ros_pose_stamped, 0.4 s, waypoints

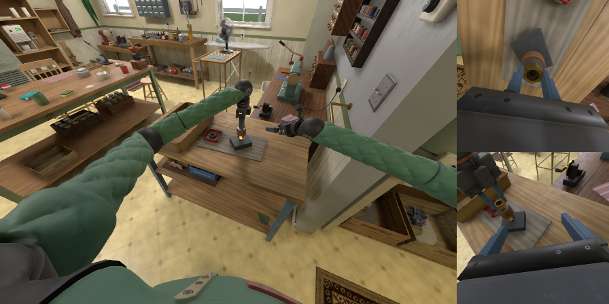R 822 -156 1019, 72 47 -50, 55 -84 0, 110. L 888 31 964, -1 -1 -100, 99 -16 0, 35. Base. Camera 146 8 1487, 69 10 -71, 13 -99 0
right_pose: {position: {x: 0.8222, y: -0.1558, z: 1.0192}, orientation: {x: -0.831, y: -0.247, z: -0.478, w: 0.141}}
right_gripper: {position: 0.1100}
left_pose: {position: {x: 0.8882, y: 0.0305, z: 0.9645}, orientation: {x: 0.763, y: 0.647, z: -0.007, w: 0.003}}
left_gripper: {position: 0.0352}
base: {forward: 0.0000, left: 0.0000, turn_left: 0.000}

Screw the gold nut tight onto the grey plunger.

right_pose: {position: {x: 0.8222, y: -0.1560, z: 1.0191}, orientation: {x: -0.831, y: -0.247, z: -0.478, w: 0.141}}
left_pose: {position: {x: 0.8884, y: 0.0312, z: 0.9647}, orientation: {x: 0.965, y: 0.263, z: -0.008, w: -0.001}}
left_gripper: {position: 0.0256}
